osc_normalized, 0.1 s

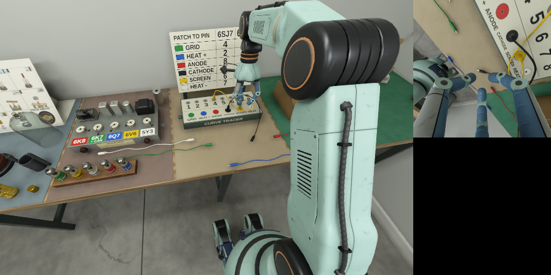R 496 -35 175, -29 2 -96, 46 -88 -16, 27, tips 0 -21 147, 19 11 146, -19 11 146. Base. Head -10 56. Camera 47 198 621, 55 -10 -83, -17 -98 0

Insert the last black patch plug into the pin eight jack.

[-0.079, -0.053, -0.108, 0.196, 0.111, 0.118, 0.61, 0.000, 0.000, 0.000, 0.000, 0.000, 0.000, 0.000, 0.000, 0.000, 0.000, 0.000, 0.000, 0.000, 0.000]
